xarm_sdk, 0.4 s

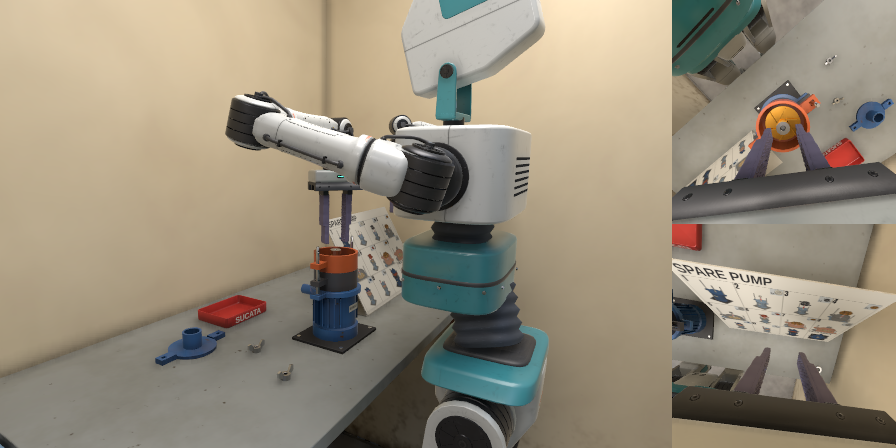R 352 -386 289, 0 0 -100, 0 -100 0, 50. L 352 -5 254, 0 1 -100, 53 85 1, 44. Base. Camera -190 880 457, 51 -84 -16, -85 -52 1
right.set_servo_cartesian([351.6, -385.6, 289.2, 180.0, -0.1, 0.0])
right.set_gripper_position(332)
left.set_servo_cartesian([352.4, -5.1, 254.3, 179.5, 0.0, 148.3])
left.set_gripper_position(289)
base.move(0.0, 0.0, 0.0)

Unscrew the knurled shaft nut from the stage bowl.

right.set_servo_cartesian([351.9, -385.2, 289.4, 179.9, -0.1, 0.0])
left.set_servo_cartesian([352.7, -5.0, 229.7, 180.0, -0.1, 142.7])
base.move(-0.1, 0.1, 0.0)
